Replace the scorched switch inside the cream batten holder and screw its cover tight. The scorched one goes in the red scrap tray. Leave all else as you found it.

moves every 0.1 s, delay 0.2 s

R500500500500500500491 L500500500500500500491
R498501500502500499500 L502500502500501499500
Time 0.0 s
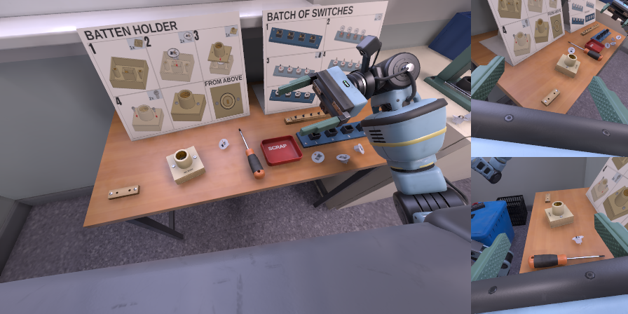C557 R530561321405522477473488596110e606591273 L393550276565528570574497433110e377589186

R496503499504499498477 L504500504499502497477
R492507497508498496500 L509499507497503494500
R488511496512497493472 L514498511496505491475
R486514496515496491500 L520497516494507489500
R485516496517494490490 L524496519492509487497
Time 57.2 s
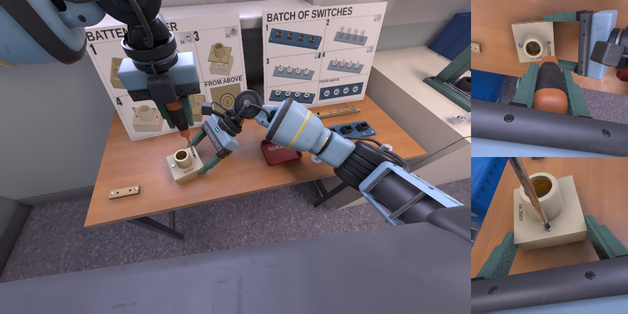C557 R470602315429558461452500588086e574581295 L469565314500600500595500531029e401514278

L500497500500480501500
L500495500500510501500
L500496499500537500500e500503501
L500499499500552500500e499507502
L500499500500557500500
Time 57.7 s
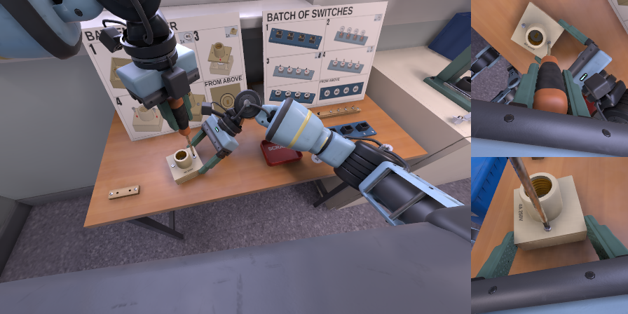C557 R470602314429558461452500588086e574581295 L469564314500600500573500568029e402512278

L499500500500558500500e498509502
L499500499500558499500
L499500499500557499500
L500500500501558500500e498507501
L500500500501558500500
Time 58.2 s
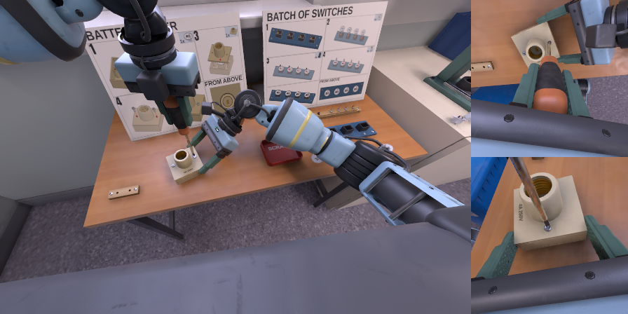C557 R470602314429558461452500588086e574581295 L469564313500600500595500469029e401518279

L499499500500558500500
L499500500500558500500
L499500500500558500500e500504501
L500500501500558500500
L500500501500557500500
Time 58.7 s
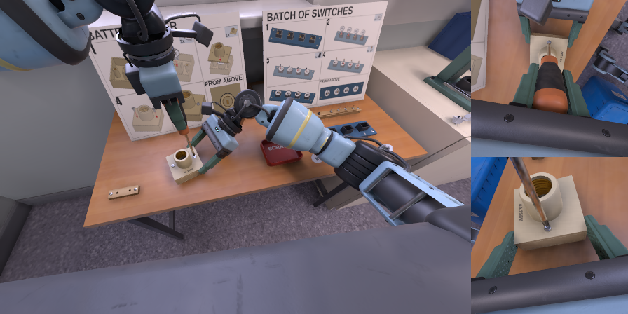C557 R470602314429558461452500588086e574581295 L469564313500600500517500401029e401521280

L500500501500558500500
L500499501501558500500
L500500501500558499500e500505501
L500500500500558500500
L500500501501558500500
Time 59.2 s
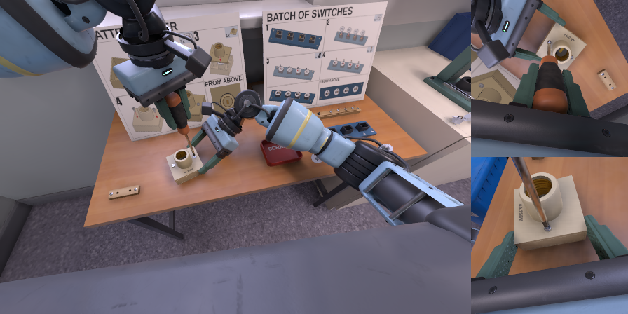C557 R470602314429558461452500588086e574581295 L469564314500600500428500431029e401525281

L501500501501558500500
L500500500500557500500e501503501
L500499500500557500500
L500499500500543500500
L501500500500520500500
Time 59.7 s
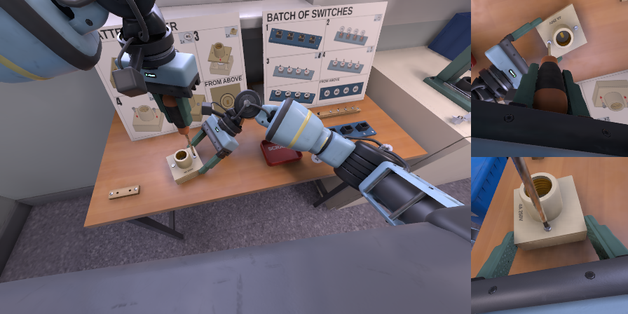C557 R470602314429558461452500588086e574581295 L469564314500600500409500542029e402528281

hold
hold
L500500500
L499504500e498499499
L499508500500496500500e498493498
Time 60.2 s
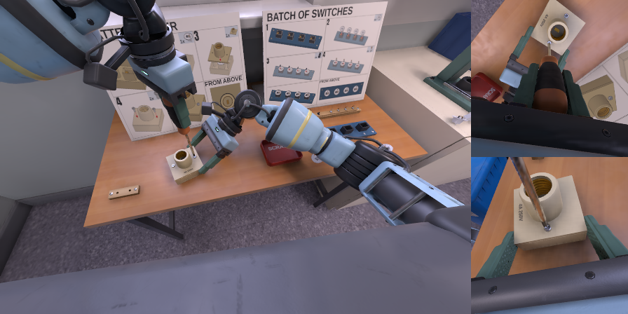C557 R470602314429558461452500588086e574581295 L469564314500600500425500566029e402529282

L499506500500476500500e497490497
L499503500500455500500e497491497
L499503500499444501500
L499503500499441501500
L499503499500441501500e499495499
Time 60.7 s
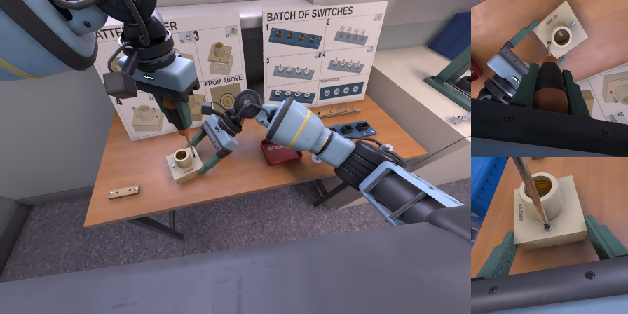C557 R470602314429558461452500588086e574581295 L468565314500600500401500516029e401524280

L499504499500442500500
L500504499500442500500e498492497
L500504500500441501500
L500504500499441501500
L500504500500442500500
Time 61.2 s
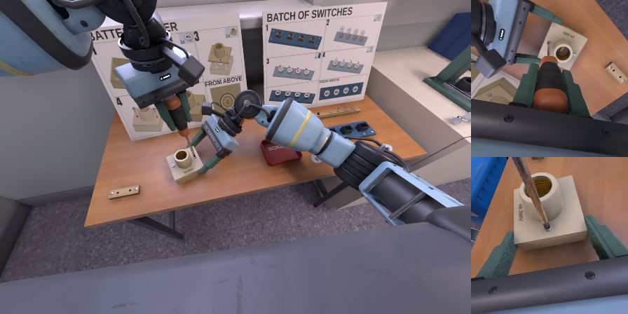C557 R470602315429558461452500588086e574581295 L468565314500600500440500420029e400521279

L500504499500441500500e499491497
L500504499500441501500
L501504500500441501500
L501504500500442501500
L500504500500444500500
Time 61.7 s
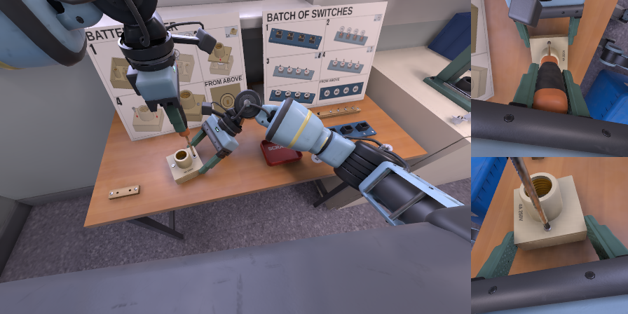C557 R470602314429558461452500588086e574581295 L468565314500600500533500406029e400517278

L500504500500446500500
L500504500500445501500
L501504501499443501500
L500504501499442501500
L500504500500441501500
